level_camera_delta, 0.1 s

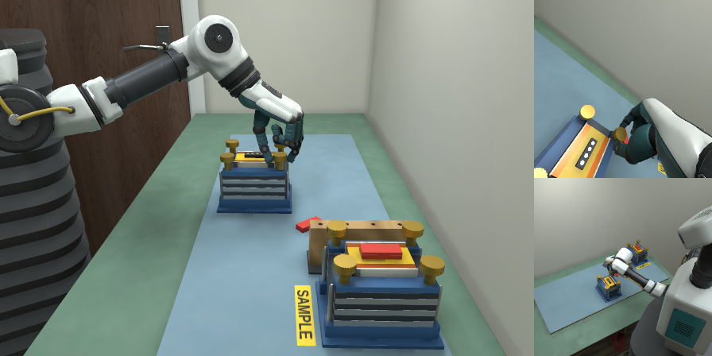R 20 278 710, 0 100 0, 100 0 -4, 13, tips 13 27 125, 15 66 125, 7 44 69, -10 42 62, -21 41 56. Base. Camera 398, -1 41 91, 100 1 0

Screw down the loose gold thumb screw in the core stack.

R500500500500500500502t493500499i507501500m500500499r500500500l500500500 B500500500
